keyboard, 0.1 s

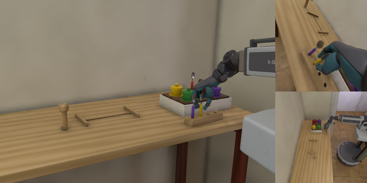R 273 389 1224, -1 100 0, -89 -1 45, 17, tips 15 32 122, 24 66 123, 6 62 123, -8 31 78, -18 32 71. Base. Camera 464, 0 26 97, 100 -2 0

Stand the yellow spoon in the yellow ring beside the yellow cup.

> x7 index 0 -1 0 middle 0 -1 0
